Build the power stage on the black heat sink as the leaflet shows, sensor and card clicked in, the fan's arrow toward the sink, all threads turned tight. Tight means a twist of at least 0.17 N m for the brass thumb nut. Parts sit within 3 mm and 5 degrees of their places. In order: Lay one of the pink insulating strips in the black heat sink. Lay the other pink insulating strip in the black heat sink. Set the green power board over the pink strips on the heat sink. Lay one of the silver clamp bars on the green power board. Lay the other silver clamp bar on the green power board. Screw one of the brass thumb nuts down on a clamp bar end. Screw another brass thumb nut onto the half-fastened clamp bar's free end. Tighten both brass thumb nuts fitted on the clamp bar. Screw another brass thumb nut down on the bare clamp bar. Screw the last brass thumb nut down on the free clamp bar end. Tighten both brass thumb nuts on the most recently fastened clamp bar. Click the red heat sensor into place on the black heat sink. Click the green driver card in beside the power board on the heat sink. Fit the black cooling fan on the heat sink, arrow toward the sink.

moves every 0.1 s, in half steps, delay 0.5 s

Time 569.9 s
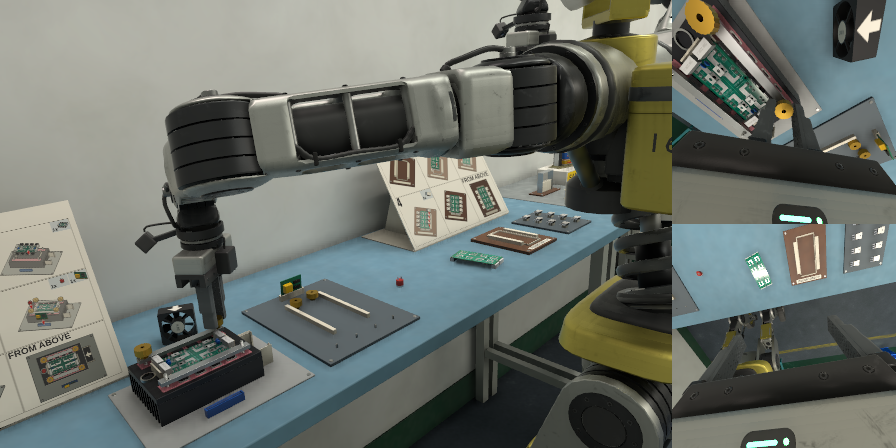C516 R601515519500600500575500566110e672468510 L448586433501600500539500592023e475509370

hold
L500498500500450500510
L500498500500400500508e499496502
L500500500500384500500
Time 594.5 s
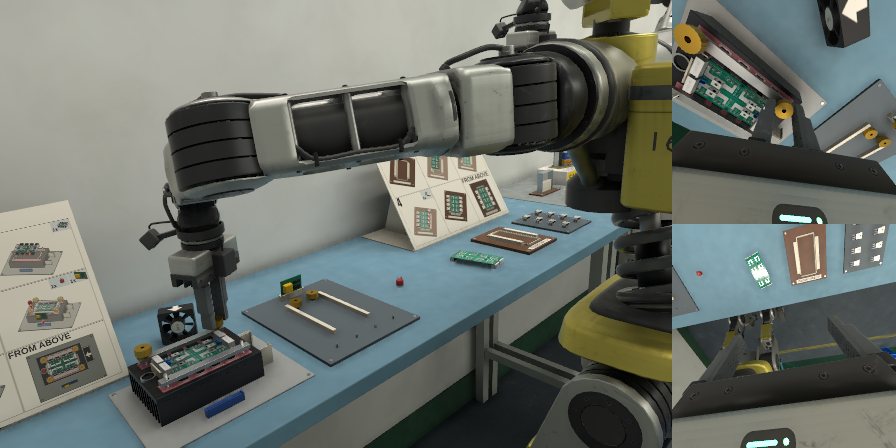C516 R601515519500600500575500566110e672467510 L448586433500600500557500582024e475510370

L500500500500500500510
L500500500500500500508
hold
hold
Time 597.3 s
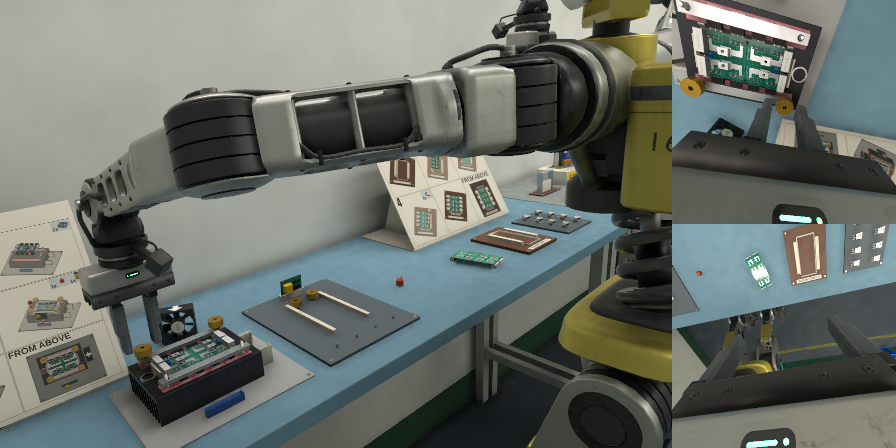C516 R601515519500600500575500566110e672468510 L426585415500600500435500424031e476510367

hold
L500500500500500500500
hold
hold
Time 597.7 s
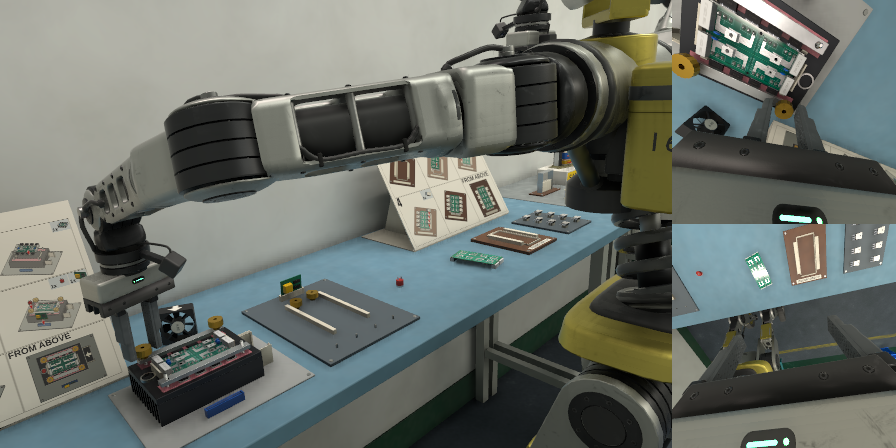C516 R601515519500600500575500566110e672468510 L426586415500600500442500419030e476510367

hold
L500500500500508500500
L500500500500550500500
L500500500500594500500
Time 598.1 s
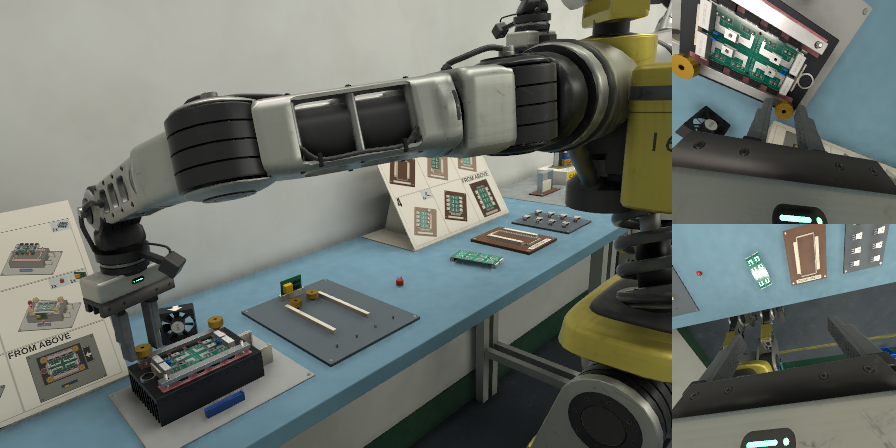C516 R601515519500600500575500566110e672468510 L426586415500600500442500419023e476510367

L500500500500614500500
L500500500500620500500e500496500
L500500500500620500500
L500500502500620500500
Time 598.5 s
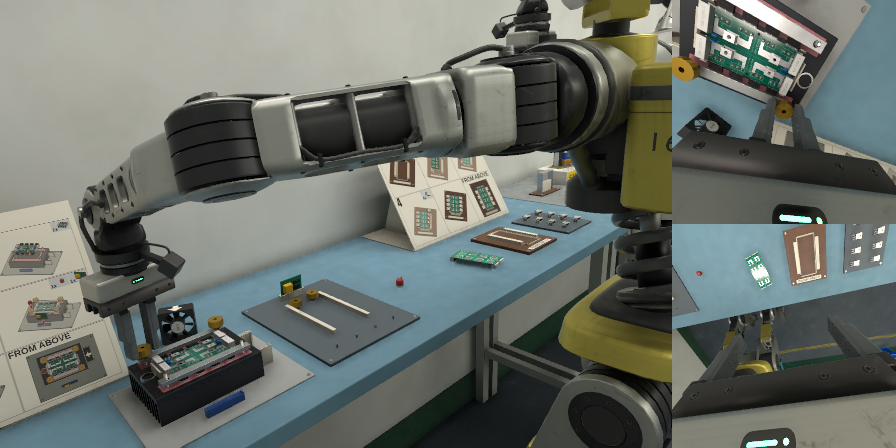C516 R601515519500600500575500566110e672468510 L426586415500600500430500429023e476510367

L500500500500618500500
L500500500500618500500
L500500500500620500500e499496502
L500500500500620500500
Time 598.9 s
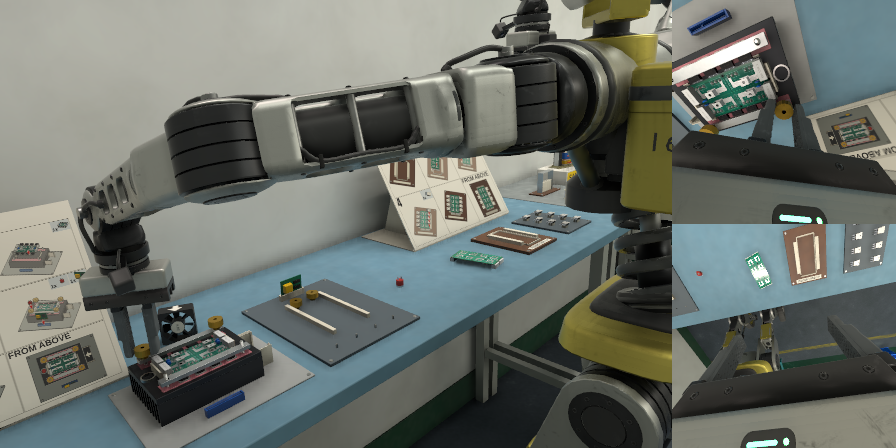C516 R601515519500600500575500566110e672468510 L426586414500600500400500498024e476510367

L500500500500620500500
L500500500500618500500
L500500500500620500500
L500500500500612500500e500496500
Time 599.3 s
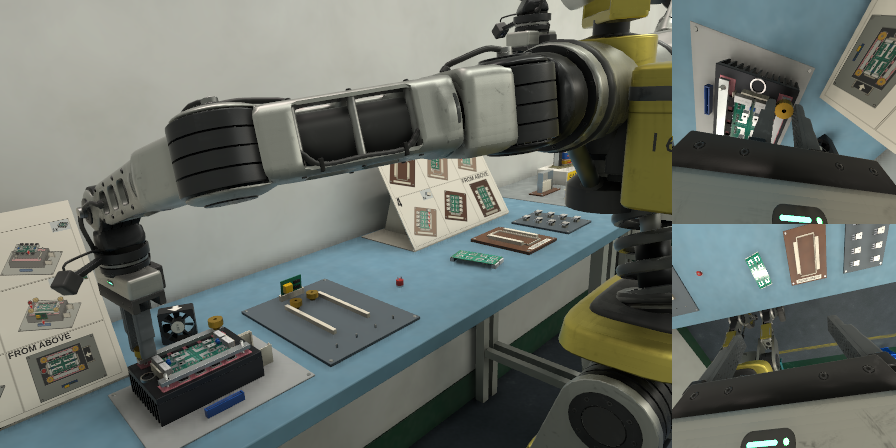C516 R601515519500600500575500566110e672468510 L426586415500600500445500583024e476510367

L500500500500570500500
hold
L500500500500504500500
hold
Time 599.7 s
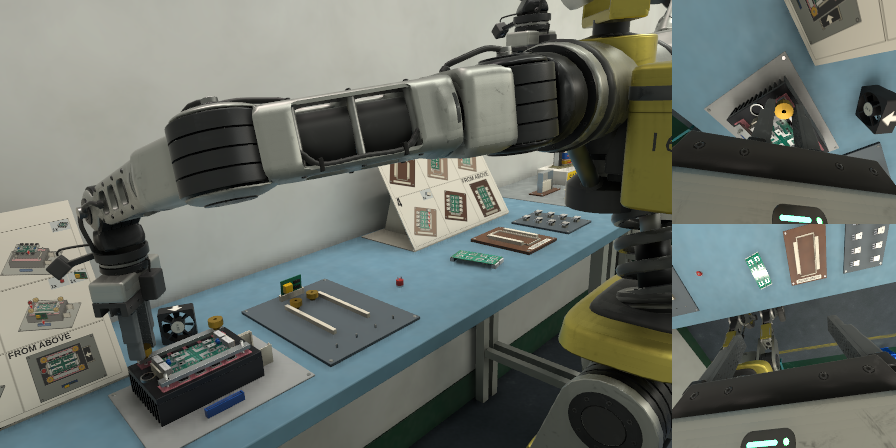C516 R601515519500600500575500566110e672468510 L426586415500600500531500595023e476511367

L500500500500500500510
L500500500500500500505
hold
hold
